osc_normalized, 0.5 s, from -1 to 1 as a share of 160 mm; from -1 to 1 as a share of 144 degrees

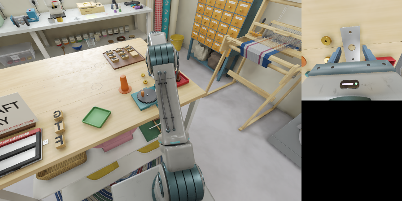R 680 -198 24, 0 0 -100, 10 -99 0, 68. Base. Head -23 47. Camera -18 119 568, 63 -26 -73, -38 -92 0

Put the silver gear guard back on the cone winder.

[0.001, -0.001, -0.069, 0.000, 0.000, 0.000, -0.23, 0.000, 0.000, 0.000, 0.000, 0.000]
